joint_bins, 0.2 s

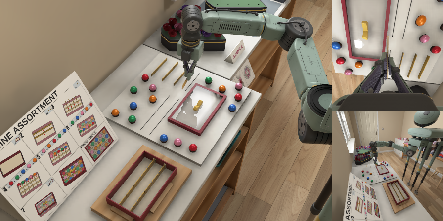R joints 63 98 -80 97 99 -99 -61, 730 -122 114, 0 0 -100, 99 12 0, 1. Torso joints 607. Base. Camera 221 900 1183, 34 -57 -75, -86 -51 0

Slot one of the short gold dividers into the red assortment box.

119 131 129 139 132 129 125 0 126 128 128 128
